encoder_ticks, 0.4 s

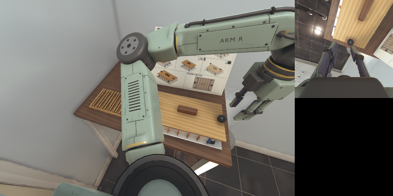R joints -27 106 61 118 -119 -107 153, 518 -214 1027, 0 0 -100, 96 30 0, 39. Torso joints 619. Base. Head 14 50. Camera 231 18 1345, 63 15 -76, 24 -97 0
1746,3252,2737,3389,697,829,3788,39,619,0,0,2048,2204,2612

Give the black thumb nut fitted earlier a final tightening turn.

done
